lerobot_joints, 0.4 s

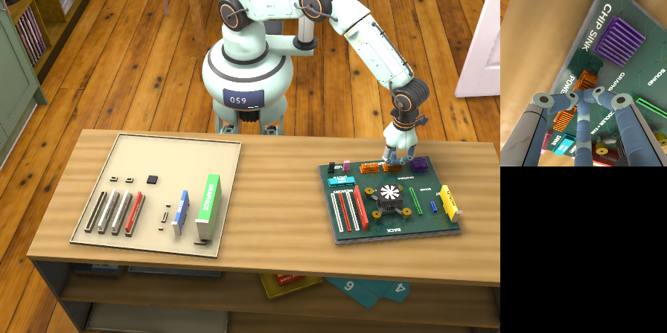R joints -49 55 68 -4 55 41, 413 484 53, 0 0 -100, 99 17 0, 0, tips 0 -6 143, 5 3 143, -5 3 143. Torso joints 319. Base. Camera 1472 191 1176, -67 -9 -74, -9 100 -4
{"j1.pos": -49.1, "j2.pos": 55.1, "j3.pos": 67.6, "j4.pos": -3.7, "j5.pos": 54.6, "j6.pos": 41.4, "grip.pos": 0, "thumb_x.pos": 0.0, "thumb_y.pos": -6.0, "thumb_z.pos": 143.1, "index_x.pos": 5.3, "index_y.pos": 2.9, "index_z.pos": 143.2, "middle_x.pos": -5.0, "middle_y.pos": 2.9, "middle_z.pos": 143.1, "t1.pos": 319.4, "forward.pos": 0.0, "left.pos": 0.0, "turn_left.pos": 0.0}

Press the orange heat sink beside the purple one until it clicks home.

{"j1.pos": -49.2, "j2.pos": 55.0, "j3.pos": 68.1, "j4.pos": -4.0, "j5.pos": 53.8, "j6.pos": 41.6, "grip.pos": 1, "thumb_x.pos": 0.0, "thumb_y.pos": 3.8, "thumb_z.pos": 138.7, "index_x.pos": -8.5, "index_y.pos": -4.9, "index_z.pos": 133.9, "middle_x.pos": 8.8, "middle_y.pos": -4.9, "middle_z.pos": 133.9, "t1.pos": 319.8, "forward.pos": -0.1, "left.pos": -0.3, "turn_left.pos": 0.0}
